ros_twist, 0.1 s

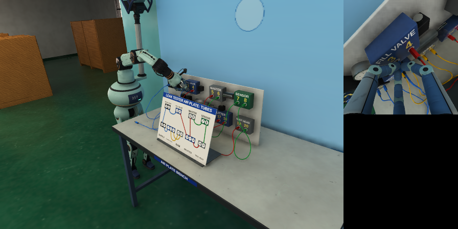R 723 0 265, 16 67 -72, 32 -73 -61, 5, tips 0 -10 146, 7 4 143, -13 0 144. Base. Camera 1738 -1033 738, -68 60 -41, 68 73 -7

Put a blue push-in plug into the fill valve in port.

twist: {linear: {x: -0.003, y: -0.027, z: -0.009}, angular: {x: 0.13, y: -0.04, z: -0.28}}
gripper: {position: 0.013}
thumb: {thumb_x: 0.000, thumb_y: -0.020, thumb_z: -0.002}
index: {index_x: 0.012, index_y: 0.004, index_z: 0.001}
middle: {middle_x: -0.014, middle_y: 0.013, middle_z: 0.001}
cmd_vel: {linear: {x: 0.000, y: 0.000}, angular: {z: 0.00}}
